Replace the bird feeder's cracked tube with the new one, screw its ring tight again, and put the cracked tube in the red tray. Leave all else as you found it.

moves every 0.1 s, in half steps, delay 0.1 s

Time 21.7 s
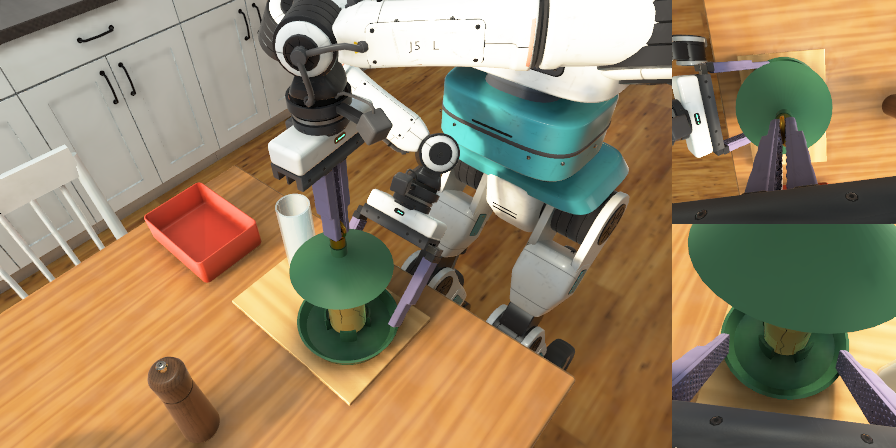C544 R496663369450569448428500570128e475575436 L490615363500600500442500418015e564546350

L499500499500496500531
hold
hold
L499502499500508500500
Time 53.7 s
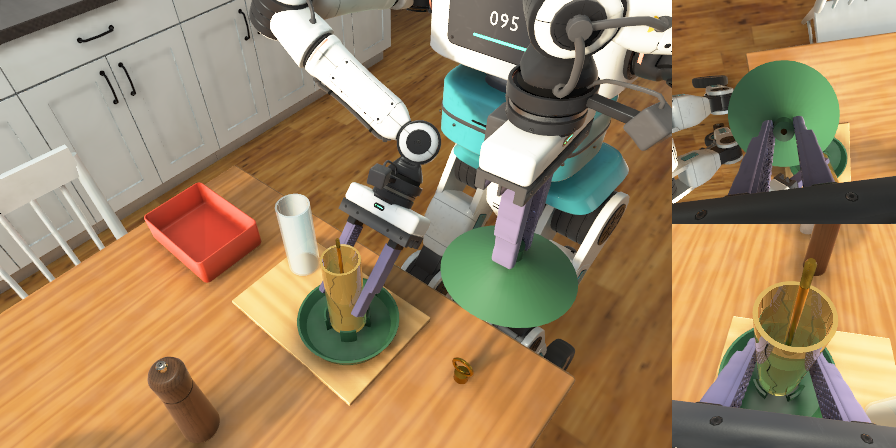C544 R488652361451570449428500569058e473567440 L540603340500600500432500427023e614544330

hold
hold
R500492500
R500482500
R500460500
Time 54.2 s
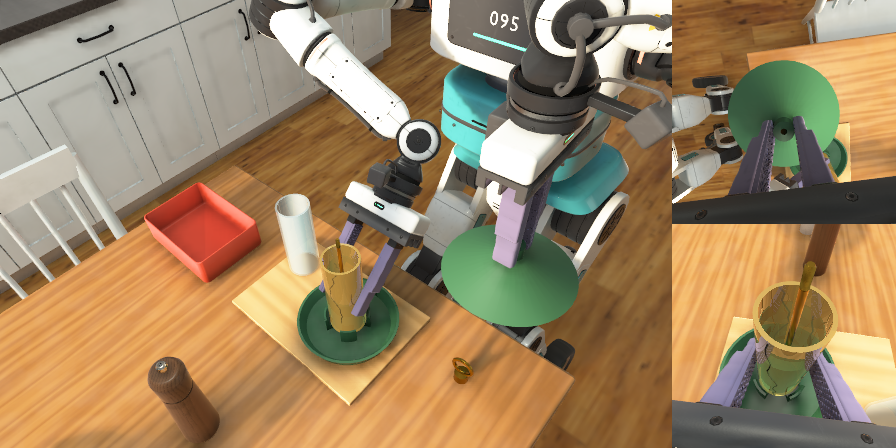C544 R488651361451570449428500569058e473566440 L540603340500600500432500427023e614544330

R500438500
R501418501
R500404503
R500396500
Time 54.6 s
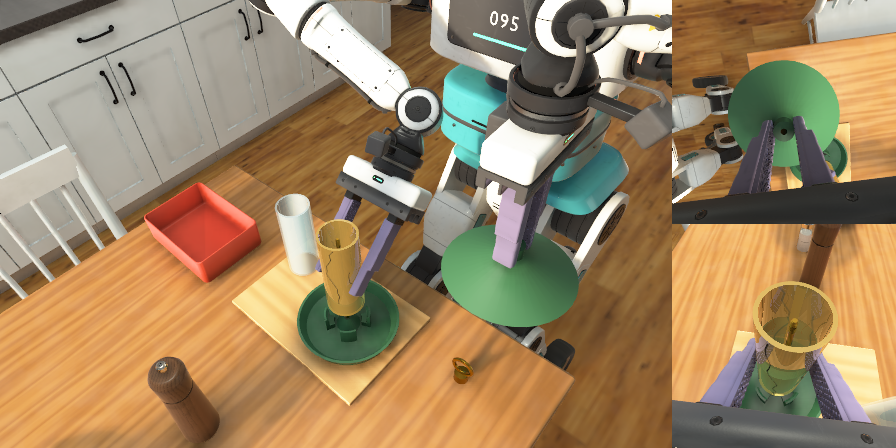C544 R488634361451570449428500569058e473556445 L540603340500600500432500427023e614544330

R500394500
R500392500
R500394500
R496408504501502499500
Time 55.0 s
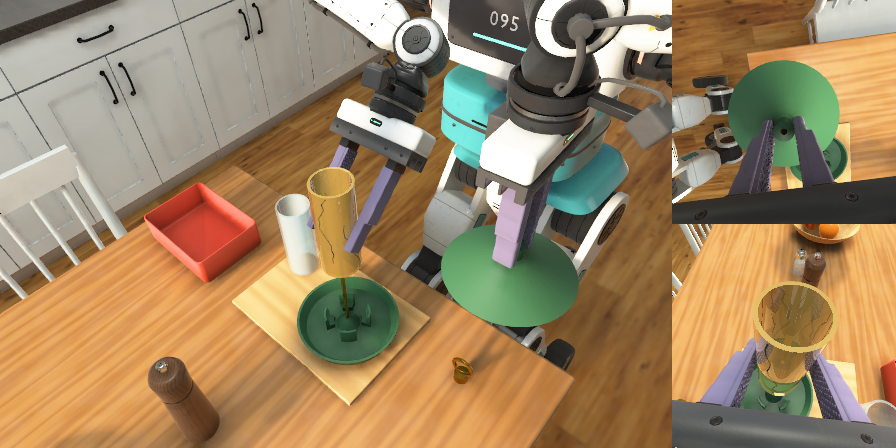C544 R488611361451571449428500569058e474545452 L540603340500600500432500427023e614544330

R488426511505508497500
R476456521509516492500
R466484529512522487500
R461500535513524482500
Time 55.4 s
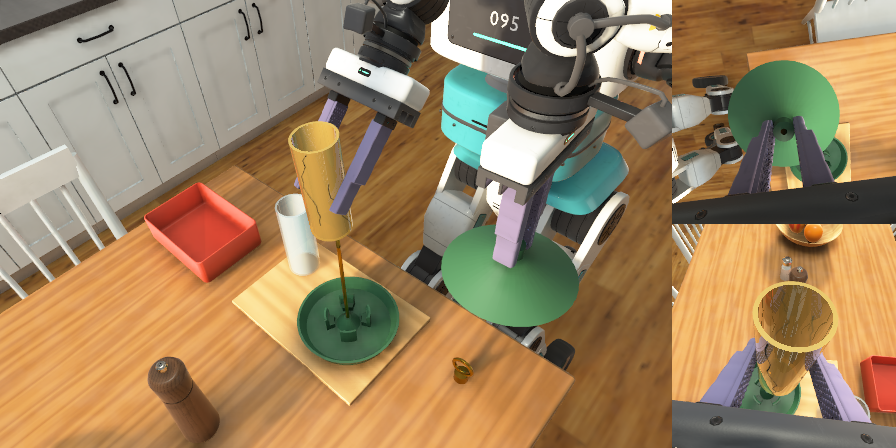C544 R484600366451577459436500577058e475540455 L540603340500600500432500427023e614544330

R461508538514526481500
R461510538514528481500
R461512538514528478500
R461510538513528477500
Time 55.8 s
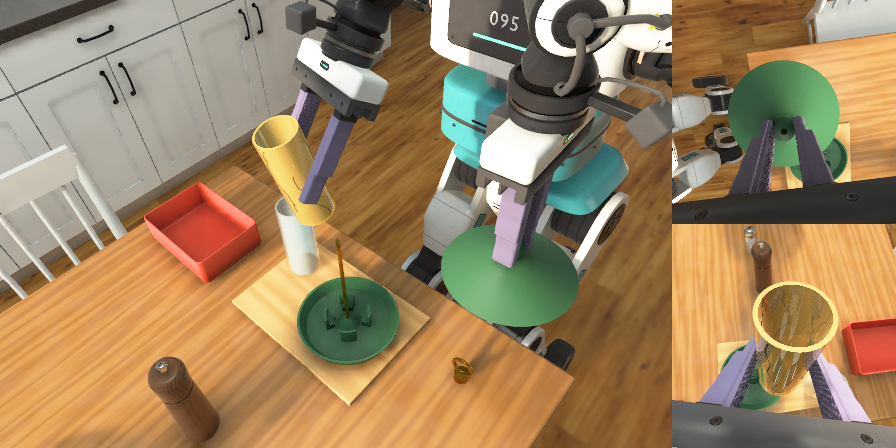C544 R475602374458588477452500588058e472543458 L540603340500600500432500427023e614544330

R461508538510528477500
R463508536509528478500e490506515
R464510535509528478500
R464508535507528477500
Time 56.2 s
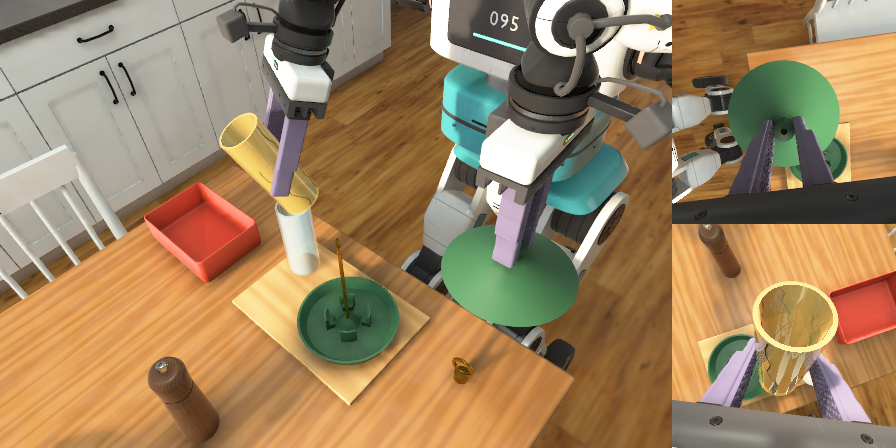C544 R467604382471595491472500596058e469545461 L540603340500600500432500427023e614544330

R464508535506528476500
R464506535504526477500
R465506533503526476500
R465506533503528476500
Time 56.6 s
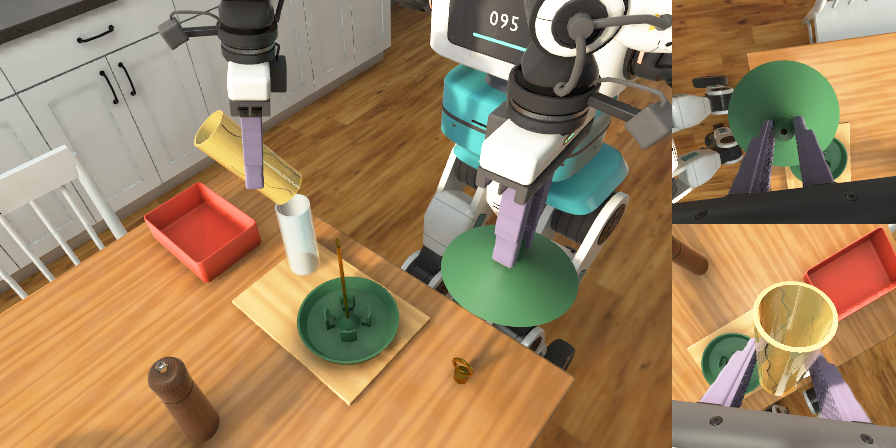C544 R459606389488599499492500600058e465549465 L540603340500600500432500427023e614544330

R464506532500528476500
R465512530500528476500
R466518529497528476500
R466530529497526476500
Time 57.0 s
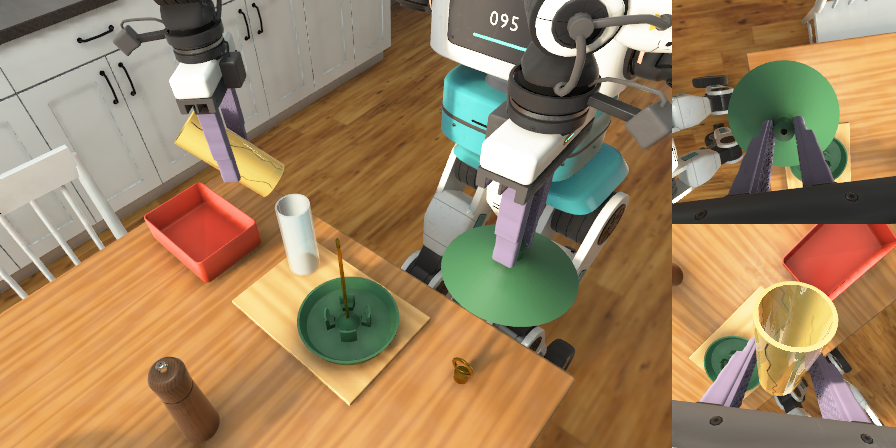C544 R452609396507600499514500599058e462554470 L540603340500600500432500427023e614544330

R464538529494526476500
R464546529493528475500
R463550526491528476500
R463550526491528476500
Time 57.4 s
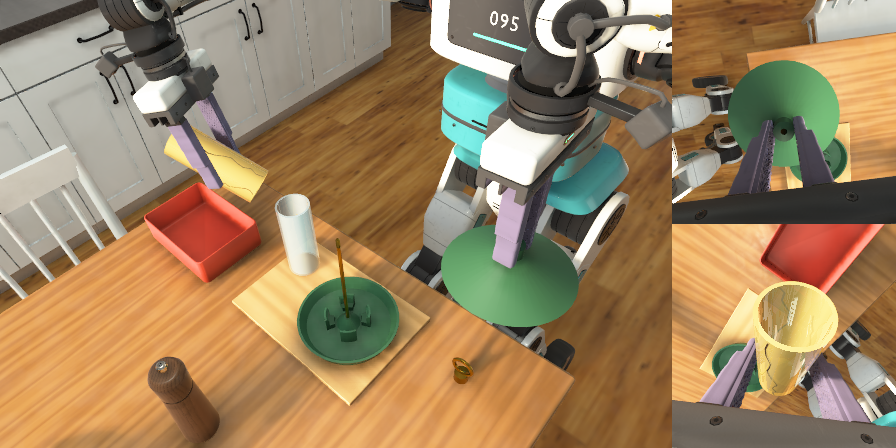C544 R444619402524597490534501594058e458563477 L540603340500600500432500427023e614544330

R463548526490526478500
R462548525489526479500
R462550525489528479500
R462548525487528478500
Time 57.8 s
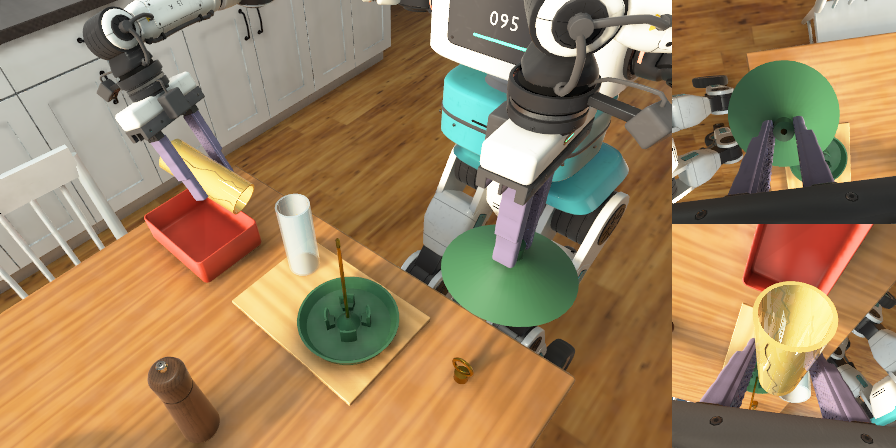C544 R436630408537590477553500585058e456572484 L540603340500600500432500427023e614544330

R460548524485528478500
R459548522485528481500
R459548522483526483500
R460544524482526484500
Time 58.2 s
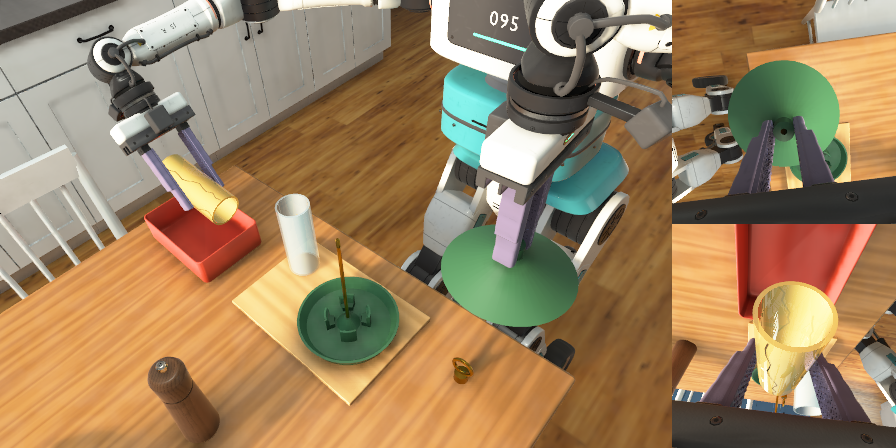C544 R427640413543580458569500572058e455582489 L540603340500600500432500427023e614544330

R463540521484524485500
R470530516488518489500
R481520510493512493500
R492510503
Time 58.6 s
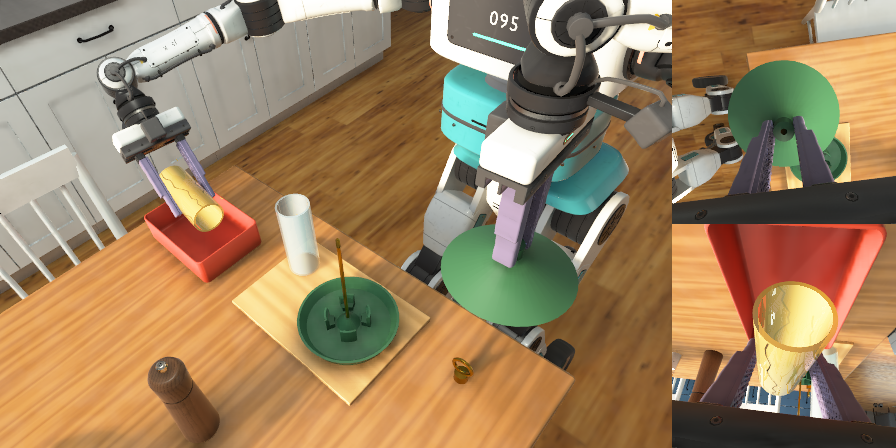C544 R420647416543571444579500562058e456588492 L540603340500600500432500427023e614544330

hold
hold
R500498500500500500500
R501500501
R501508501
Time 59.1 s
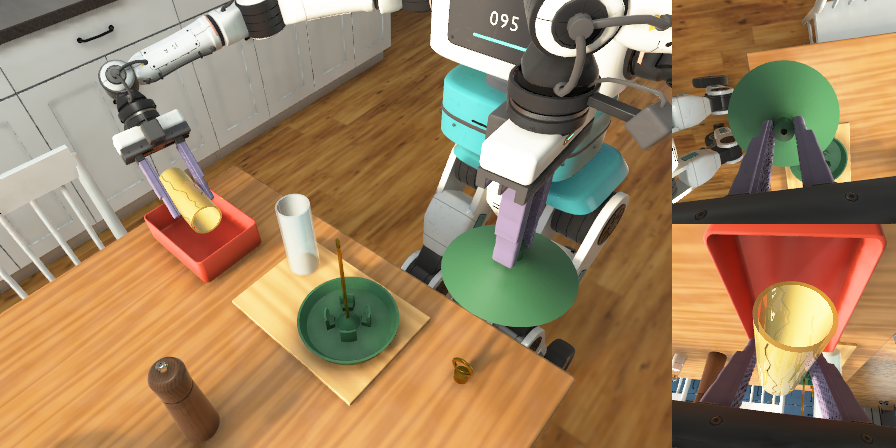C544 R420648417543571444579501561058e456589492 L540603340500600500432500427023e614544330

R501520501500502500500
R503538500
R504554501499502499500
R504560501499504499500
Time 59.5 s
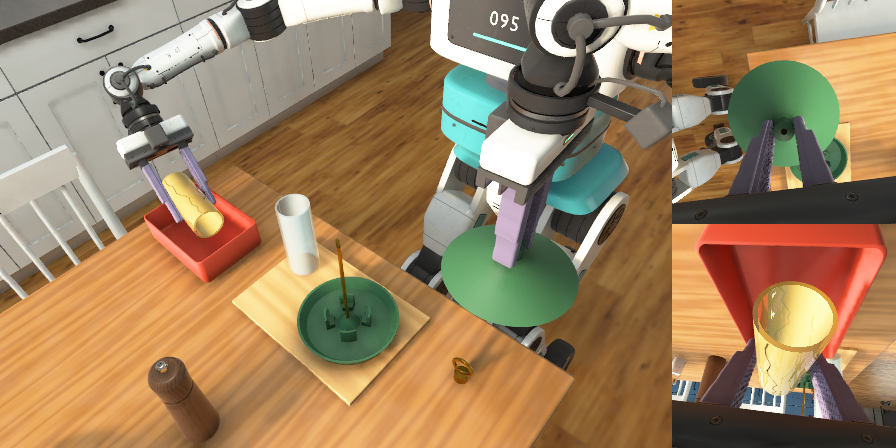C544 R421654417542571443580500560058e456593491 L540603340500600500432500427023e614544330

R501558501
R501546501
R501534499
R500522500
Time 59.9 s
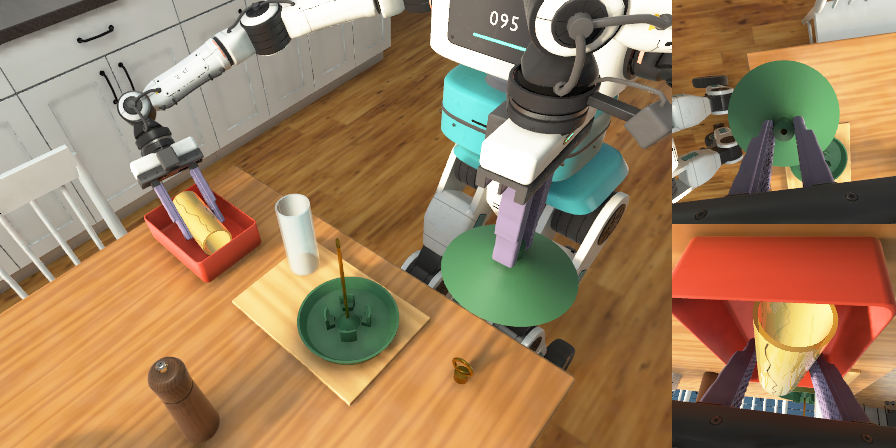C544 R421665417542570442581500559058e457598489 L540603340500600500432500427023e614544330

R500514500501500499514
hold
R500502500501500501500
hold
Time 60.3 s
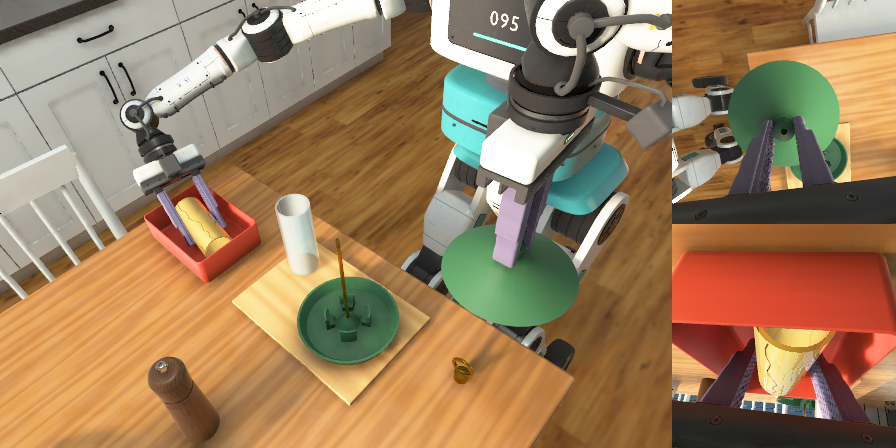C544 R421668417542570443581500559058e457599487 L540603340500600500432500427023e614544330

hold
hold
hold
hold
R500488500
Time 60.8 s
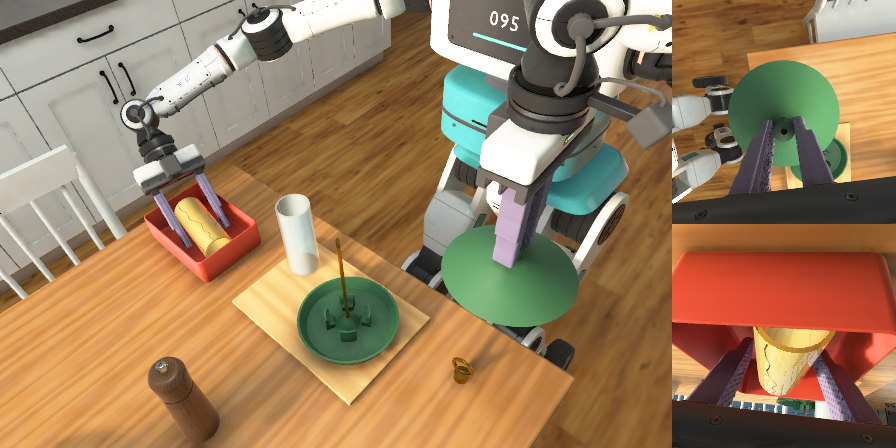C544 R421668417542571443581500559072e457599488 L540603340500600500432500427023e614544330

R501470501e494478516
R501444501e493464529
R506426500500500500538e494460534
R518418497e497458546
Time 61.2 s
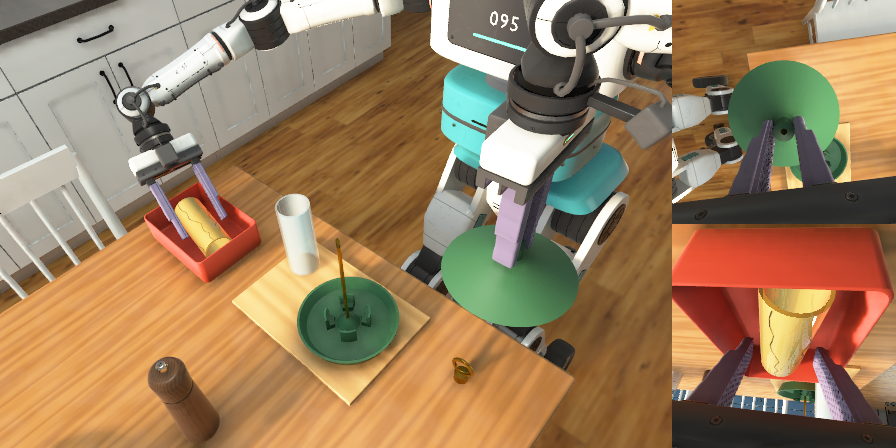C544 R422657417541571443581500559072e456592493 L540603340500600500432500427023e614544330

R534420495499502499500
R549426493499504499500
R563430489500506500500
R572436489500506500500
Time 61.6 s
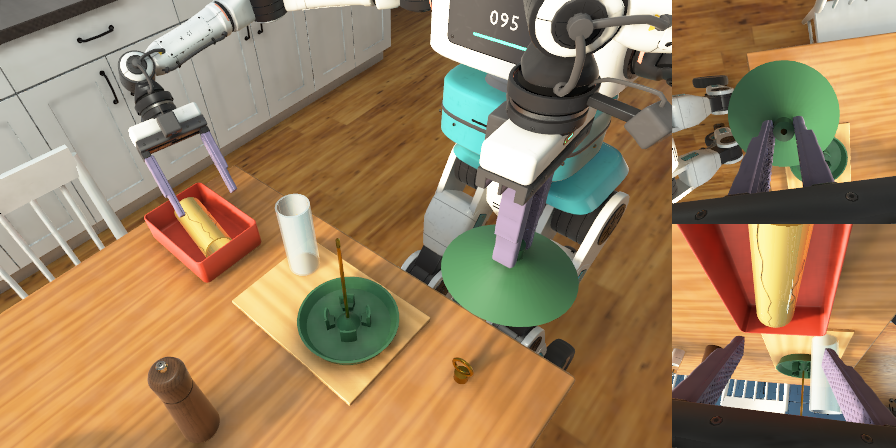C544 R432641415539571442583500556111e458584507 L540603340500600500432500427023e614544330

R576442487499504499500
R581458487499504499500
R586474485500506497500
R587488486
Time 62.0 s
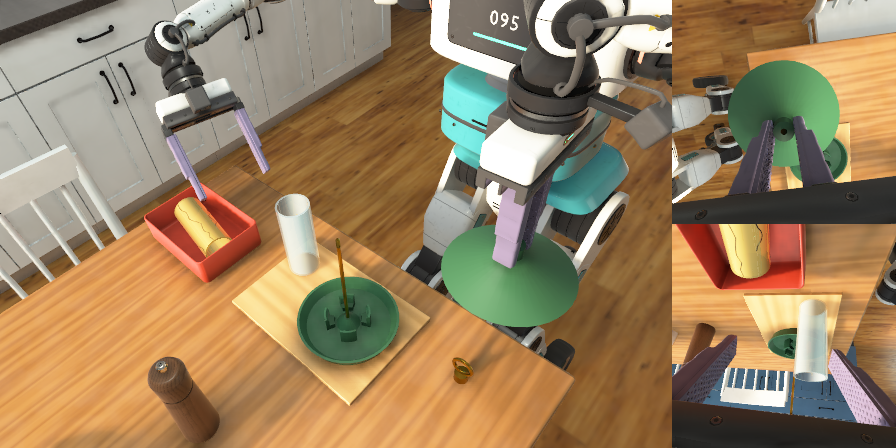C544 R449631412536571440585500552110e461581518 L540603340500600500432500427023e614544330

R581496487499504499500
R562500491
R539500495
R518500497
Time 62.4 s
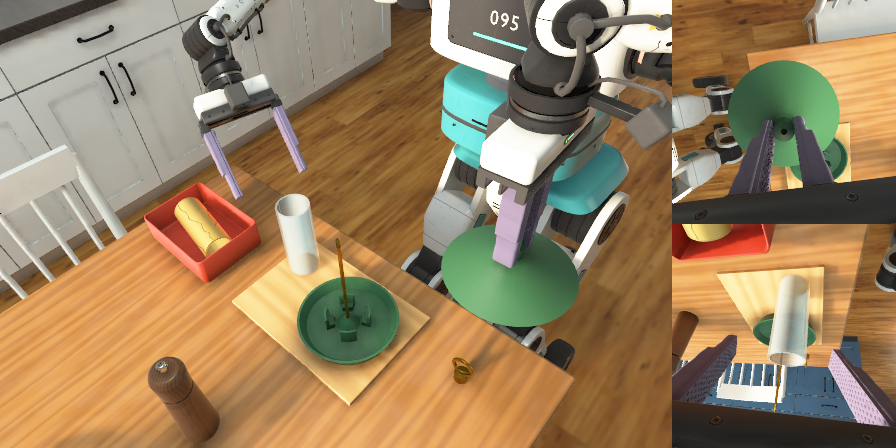C544 R462631410535571438586501550110e463581522 L540603340500600500432500427023e614544330

hold
hold
hold
R504506496500500500474
R509516487e494496489
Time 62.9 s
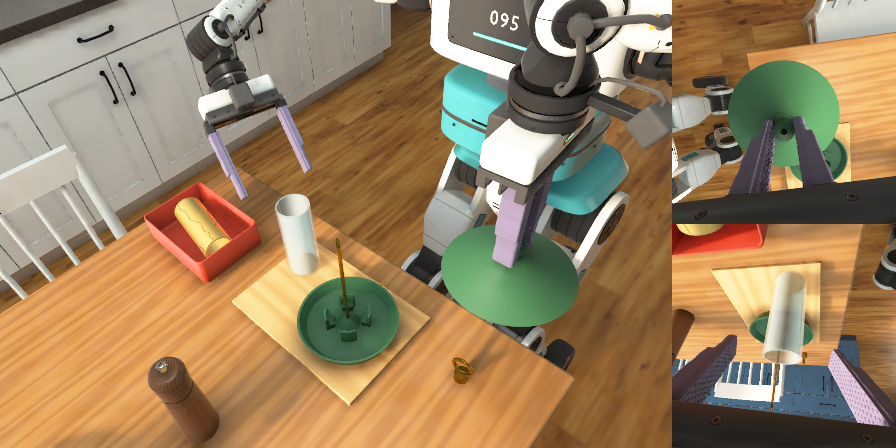C544 R463631409536570438586500550110e463581522 L540603340500600500432500427023e614544330

R516528476
R519538466
R523544462
R523544462
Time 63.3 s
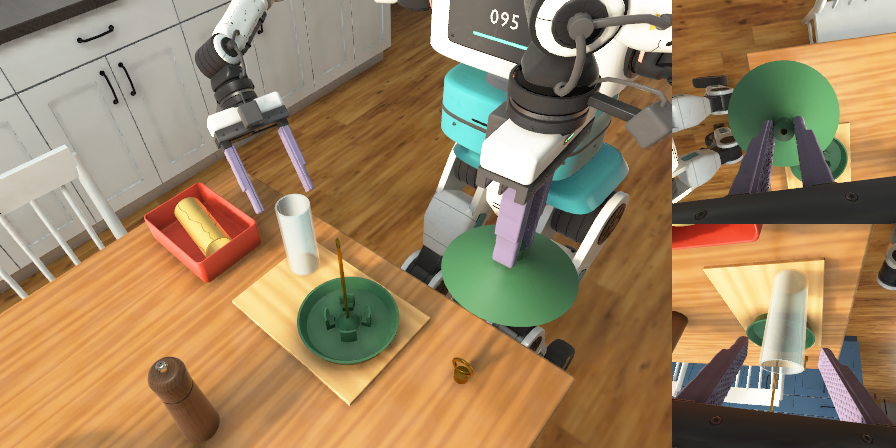C544 R467639402536570439586500551084e460582516 L540603340500600500432500427023e614544330

R521538468500502500500
R517532475
R512522484
R505512491
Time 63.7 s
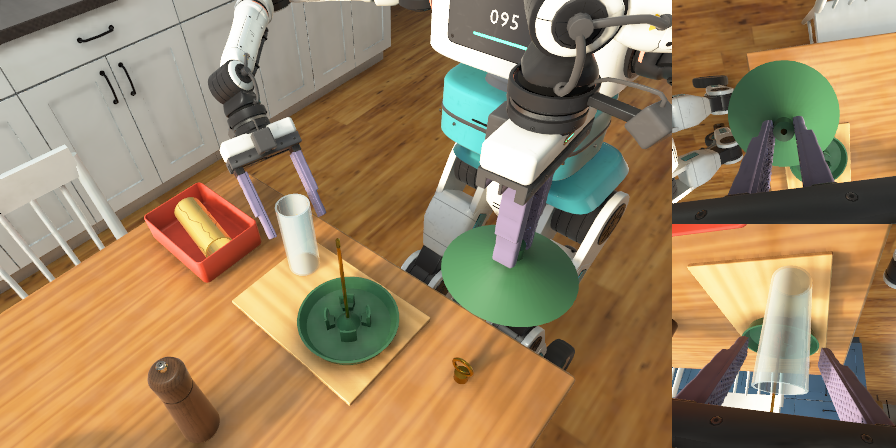C544 R471646396536571439587500550084e459584511 L540603340500600500432500427023e614544330

R502504494
hold
hold
R499500501500500500460
R499500501500500500460
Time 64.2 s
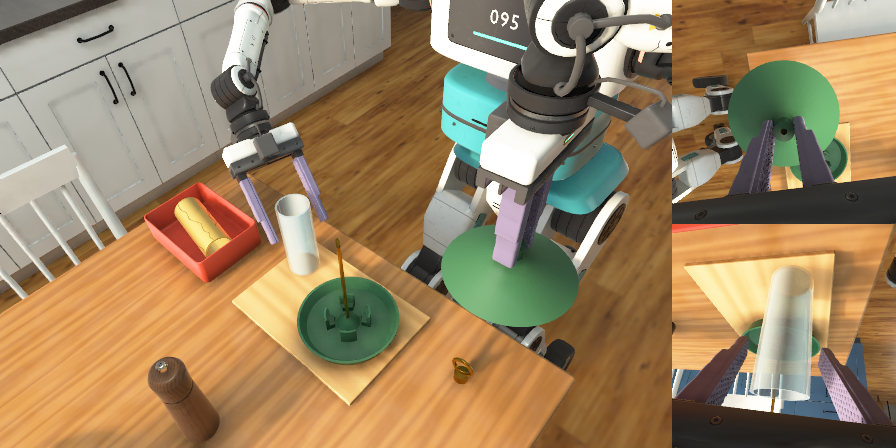C544 R471647396535570438587500550084e458585510 L540603340500600500432500427023e614544330

R500500500500500500460
hold
hold
R500498500500500500460
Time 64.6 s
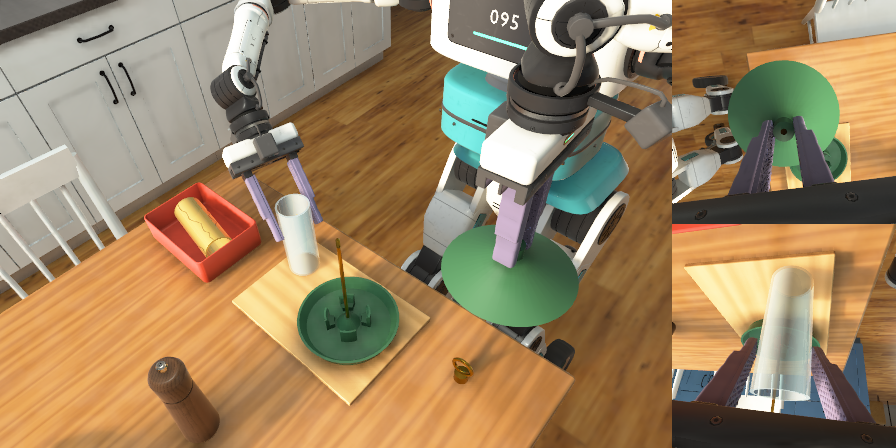C544 R471647396535570439587500550058e458585510 L540603340500600500432500427023e614544330

R500498500500500500490
R500498500500500500490
R500500500500500500490
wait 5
R500490500
R500480500
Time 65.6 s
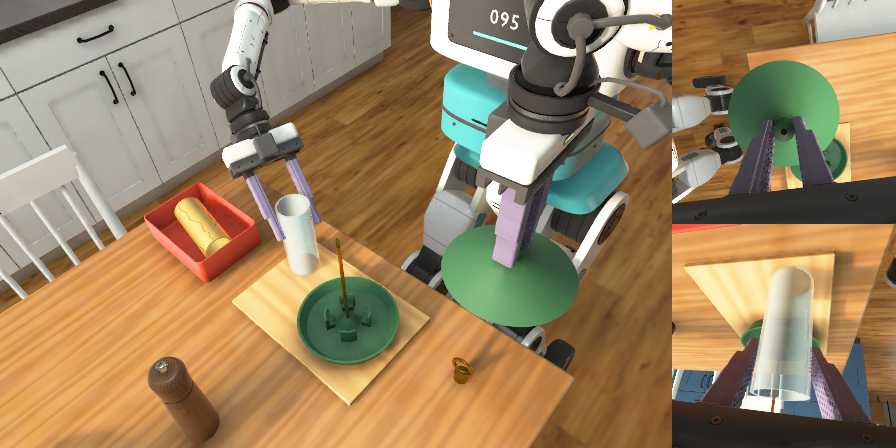C544 R471646396535571439587500550058e458584510 L540603340500600500432500427023e614544330

R504458496
R506438490
R512420481e496466486 Le499500501
R517408472
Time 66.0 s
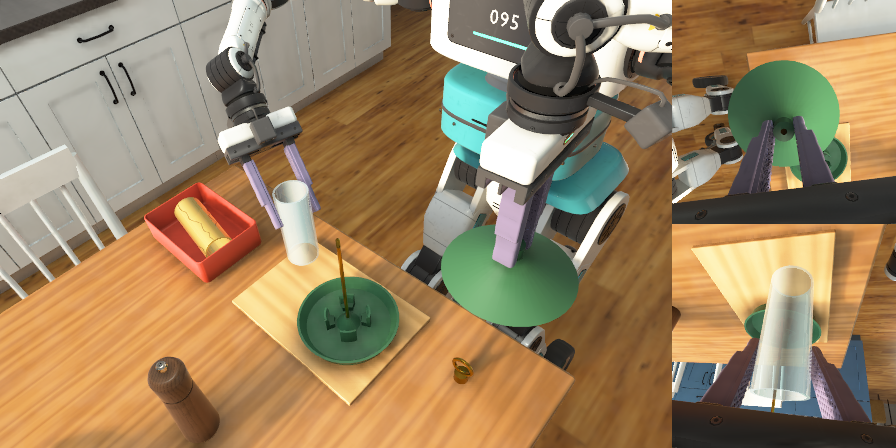C544 R473634393535571439587500550058e458580509 L540603340500600500432500427023e614544330

R518402468
R519402466
R519400466
R519400466e499454465
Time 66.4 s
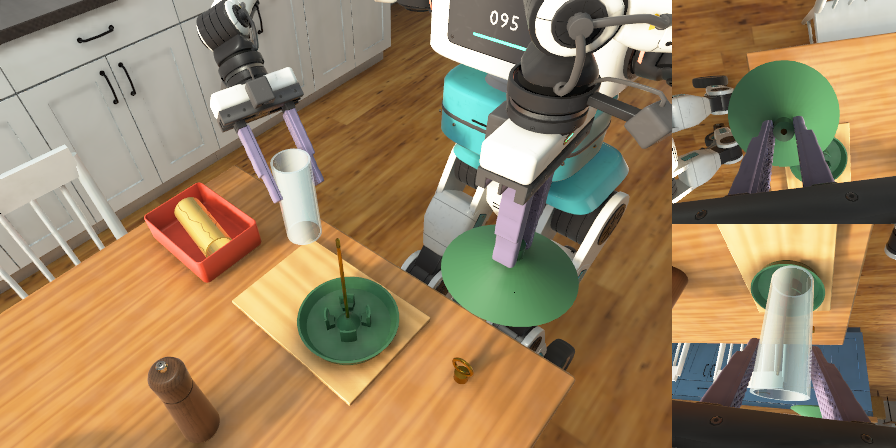C544 R477612386535571439587500550058e457572502 L540603340500600500432500427023e614544330

R521402465
R522406463
R528426453
R533450441
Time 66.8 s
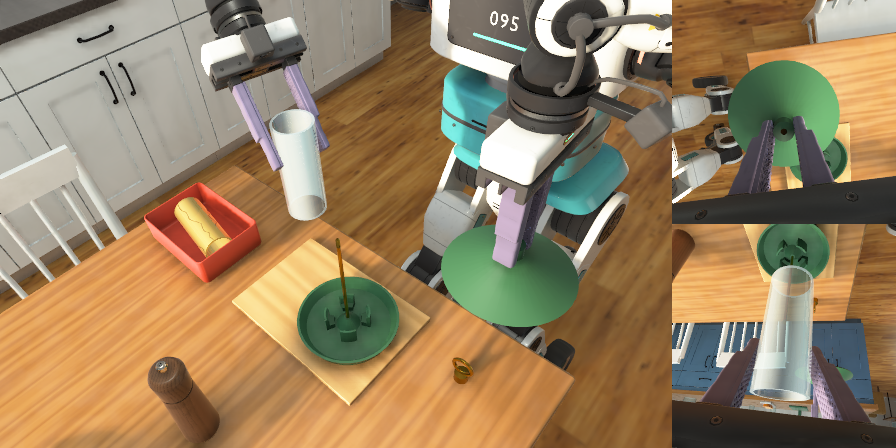C544 R482593378535571439587500550058e457562492 L540603340500600500432500427023e614544330

R540474428
R542492425
R535502440
R520504462e508490467
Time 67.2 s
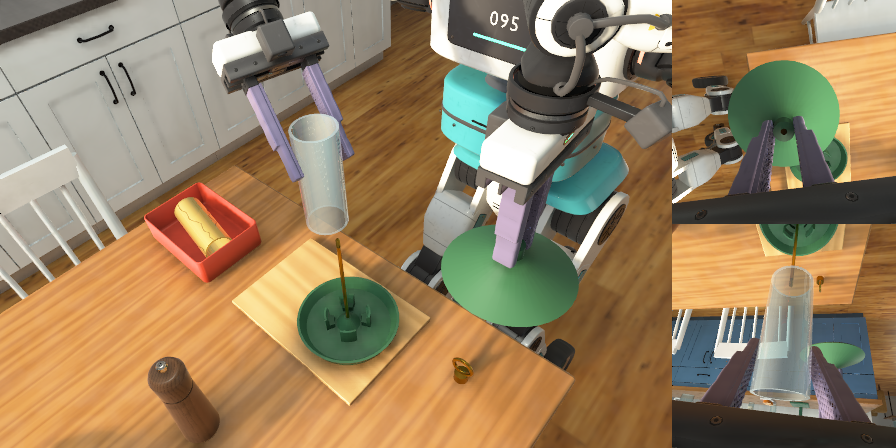C544 R490590363536571439587500550058e459558477 L540603339500600500432500427023e614544330

R509500484
R503498497
hold
hold
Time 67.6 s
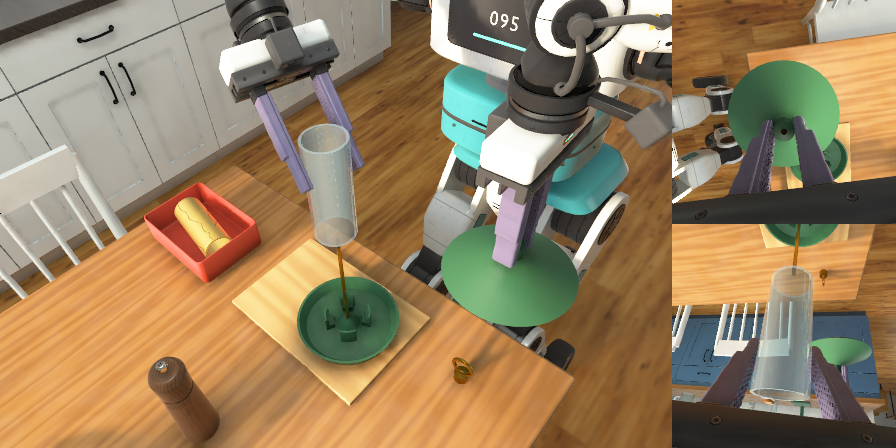C544 R491590361535571439587500550058e460557475 L540603340500600500432500427023e614544330

R500514500
R500532500
R500558500
R500580500
